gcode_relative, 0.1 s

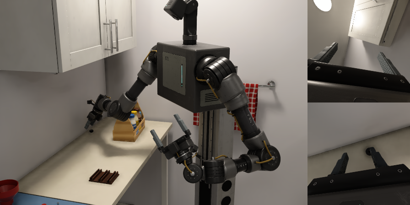R 349 -761 62, 37 -39 -84, -73 -69 0, 60. L 302 239 378, 26 -59 77, 56 -55 -62, 110. Base. Camera 865 1331 824, -41 -87 -28, -90 43 -1

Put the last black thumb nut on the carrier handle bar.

T1 G91 G1 X-3.7 Y-4.7 Z-0.8
T2 G91 G1 X-0.1 Y-0.3 Z0.1
